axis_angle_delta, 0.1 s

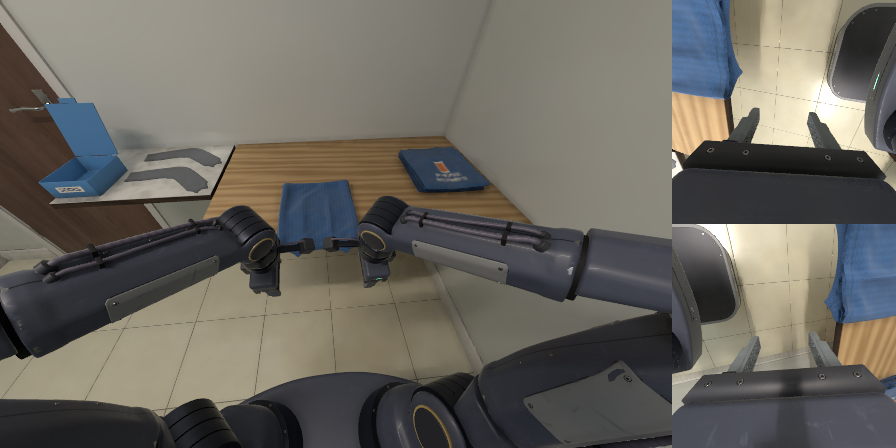R 355 -114 88, 27 0 -96, 96 0 27, 70. L 355 103 87, 27 0 -96, -96 0 -27, 69. Base. Head -6 45. Camera 52 -9 555, 70 -7 -71, -11 -99 0

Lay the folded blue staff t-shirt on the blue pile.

right position: 0.8 0.1 -0.4; rotation: -0.01 -1.00 0.00 5.8
left position: 0.8 0.0 -0.3; rotation: -0.02 -1.00 0.00 5.8
base: 0.0 0.0 0.0
head: 0.1 0.0
